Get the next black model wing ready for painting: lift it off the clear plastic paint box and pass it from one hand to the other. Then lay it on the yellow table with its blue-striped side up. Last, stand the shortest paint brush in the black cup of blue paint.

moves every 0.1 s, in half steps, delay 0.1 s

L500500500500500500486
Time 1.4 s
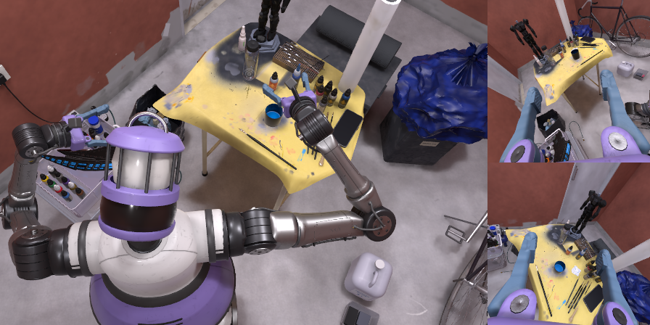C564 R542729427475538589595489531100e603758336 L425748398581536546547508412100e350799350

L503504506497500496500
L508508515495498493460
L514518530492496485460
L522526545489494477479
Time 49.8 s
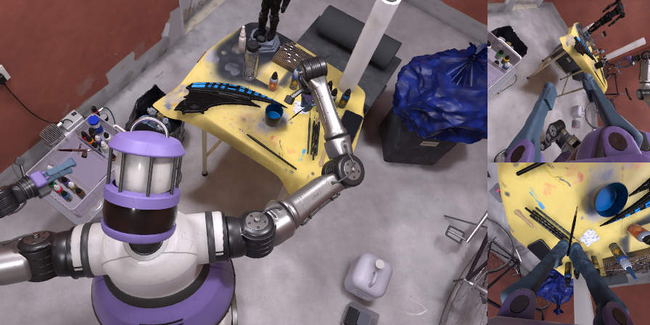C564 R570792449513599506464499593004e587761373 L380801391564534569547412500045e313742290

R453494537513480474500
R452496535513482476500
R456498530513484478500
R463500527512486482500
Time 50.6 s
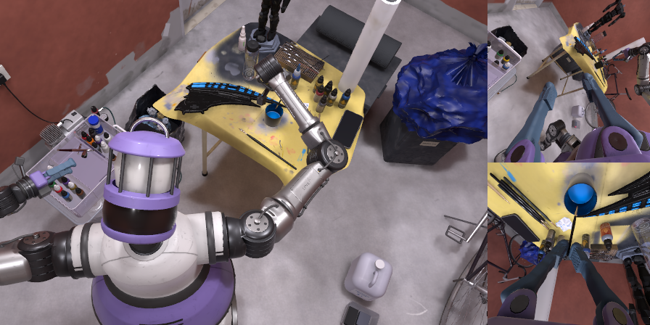C564 R554790461539589526444500583004e577762384 L380801391564534569547412500045e313742290

hold
hold
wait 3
R502506500
R502510502
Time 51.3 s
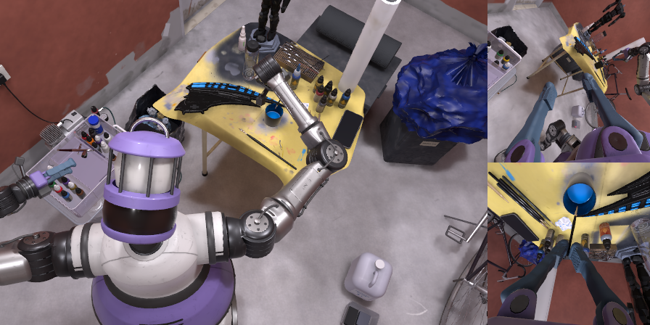C564 R553790462539588526444500583004e577762384 L380801391564534569547412500045e313742290

R503518504
R501526504
R501532504502500500500
R501536504
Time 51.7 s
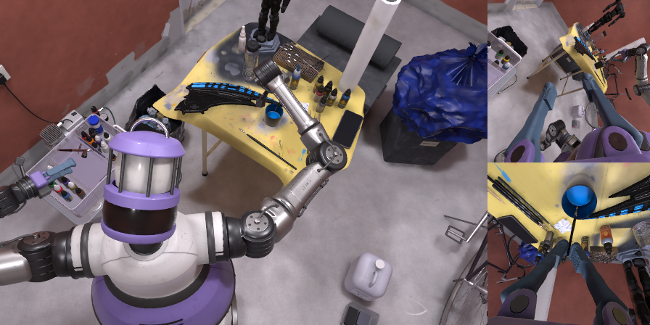C564 R554795462539588526444500583004e577763383 L380801391564534569547412500045e313742290

R503540504
R502540502
R500536500
R500530500498500502500
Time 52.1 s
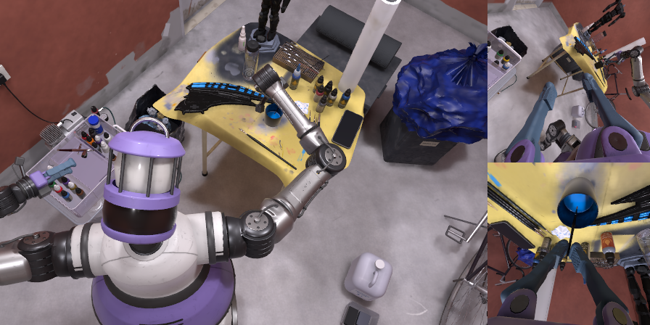C564 R554804463539588526444500583004e577766383 L380801391564534569547412500045e313742290

R502524502
R502520502498500502500
R502514502498500502500
R500510500
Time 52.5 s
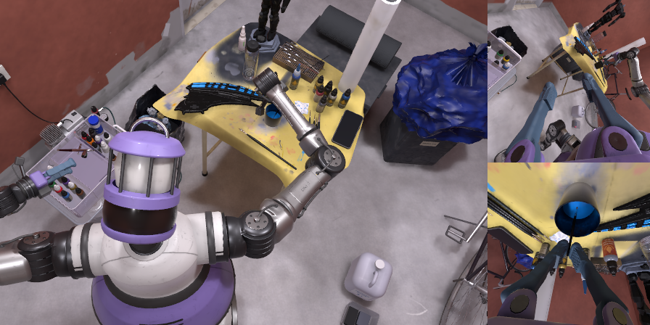C564 R555809463537589525444500583004e577768382 L380801391564534569547412500045e313742290

R500508500498500502500
R500506500498500502510
R500502500500500500506
R500500500
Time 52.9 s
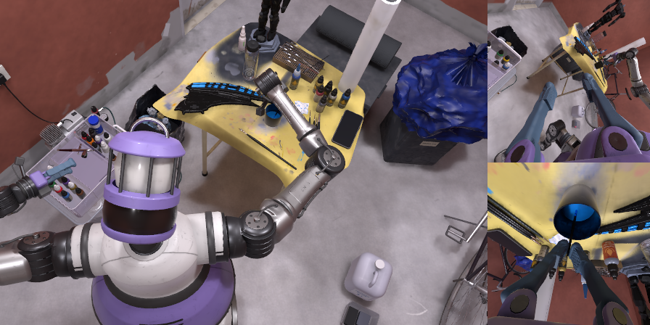C564 R555810463536590524444500583004e577769382 L380801391564534569547412500045e313742290

hold
R500500500500500500516
hold
hold
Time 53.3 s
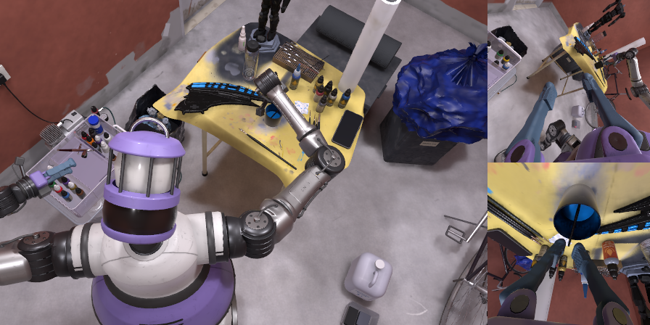C564 R555810463537590525444500583020e577769382 L380801391564534569547412500045e313742290

hold
R500498500
R500492500
R500484500500500500507
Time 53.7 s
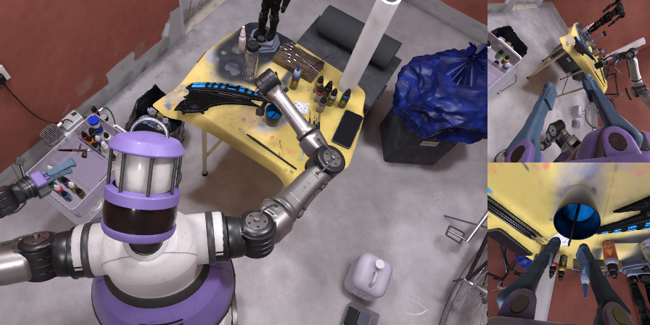C564 R555810463537590525444500583030e577769382 L380801391564534569547412500045e313742290

R502472498
R505458493498500502510
R515446480497500505500
R526442466495500509500
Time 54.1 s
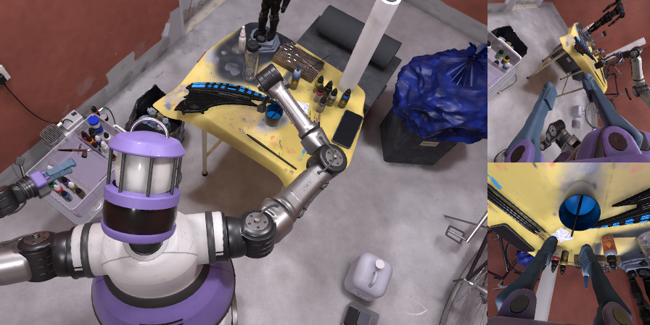C564 R555802462536590524444500583040e578766382 L380801391564534569547412500045e313742290

R535440449491500511500
R544442437490500514500
R546446435490500514500
R541452442492500513500
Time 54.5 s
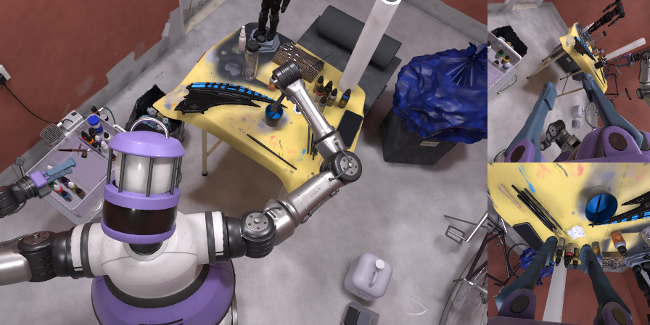C564 R564789450528594519444500583040e586761375 L380801391564534569547412500045e313742290

R529466458493500509500
R519480475495500505500
R509492489496500503500
hold
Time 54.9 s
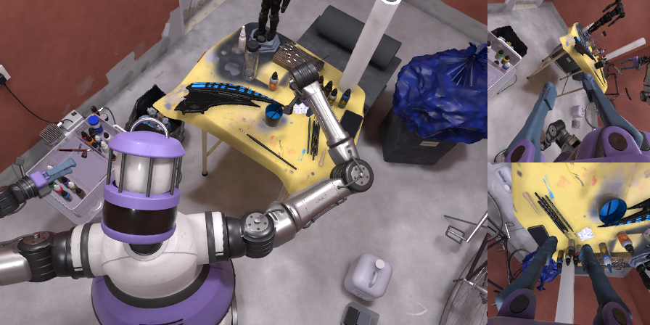C564 R569783442522596515444500583040e592757367 L380801391564534569547412500045e313742290

R500500500
hold
hold
R500500500
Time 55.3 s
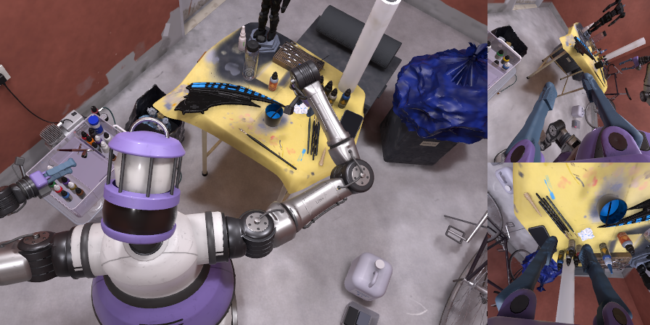C564 R569783442522596515444500583040e592757367 L380801391564534569547412500045e313742290

hold
hold
hold
hold
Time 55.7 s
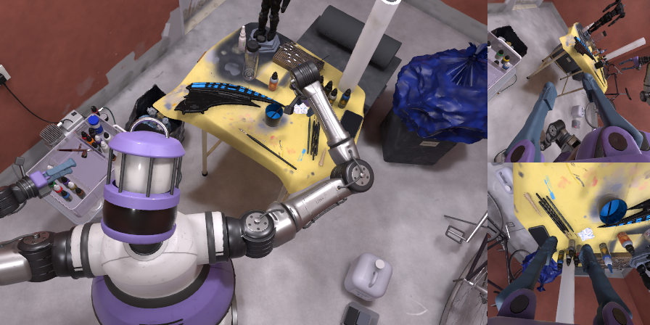C564 R569783442522596515444500583040e592757367 L380801391564534569547412500045e313742290

done
